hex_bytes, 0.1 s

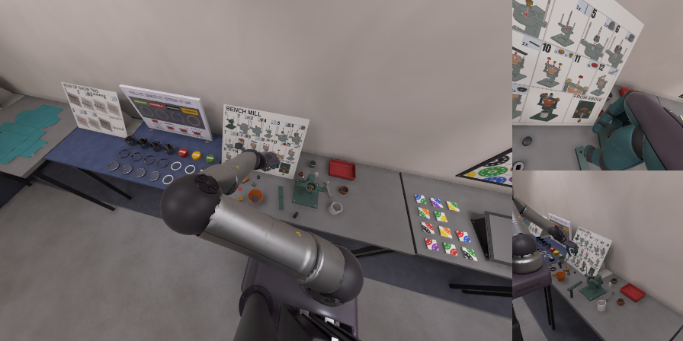R 57 703 448, 4 100 4, 72 -6 69, 9, tips 15 29 125, 15 63 125, 6 44 74, -10 40 66, -22 39 60. Base. Camera 1716, 0 85 52, 100 0 0

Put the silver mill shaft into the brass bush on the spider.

8E677A85B8007F3885E68800800800800800800800800800800800800800800800800800800
